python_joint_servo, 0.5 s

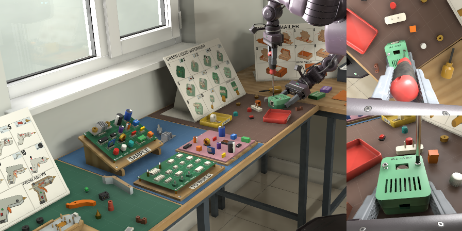R joints 61 46 -121 84 13 25 -125, 454 -67 757, 20 87 -45, 97 -23 -1, 66. L joints 104 2 -111 81 -71 18 48, 487 -38 949, -1 -1 -100, 86 -51 0, 33. Torso joints 742. Base. Camera -827 1508 1478, 75 -56 -36, -62 -78 -6
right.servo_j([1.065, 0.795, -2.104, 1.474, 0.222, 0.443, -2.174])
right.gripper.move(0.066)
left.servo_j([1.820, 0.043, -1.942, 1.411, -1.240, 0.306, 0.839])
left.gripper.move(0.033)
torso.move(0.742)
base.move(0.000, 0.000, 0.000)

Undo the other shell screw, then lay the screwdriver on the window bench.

right.servo_j([1.067, 0.797, -2.105, 1.475, 0.222, 0.443, -2.174])
right.gripper.move(0.056)
left.servo_j([1.820, 0.037, -1.945, 1.422, -1.241, 0.304, 1.888])
left.gripper.move(0.023)
